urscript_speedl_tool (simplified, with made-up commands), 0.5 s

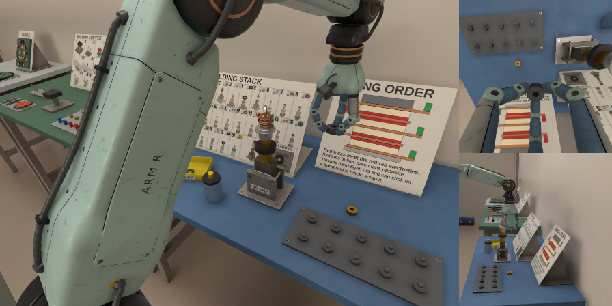R 217 308 527, 0 100 0, -38 0 93, 24, tips 0 -20 147, 17 10 146, -18 10 146. Base. Camera 559, -5 57 82, 100 8 0

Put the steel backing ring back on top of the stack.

speedl(in_tool([0.118, 0.111, -0.130, 0.00, 0.00, 0.08]), a=5)
rq_move(238)
set_thumb([0.000, 0.000, 0.000])
set_index([0.000, 0.000, 0.000])
set_middle([0.000, 0.000, 0.000])
set_base([0.000, 0.000, 0.000])
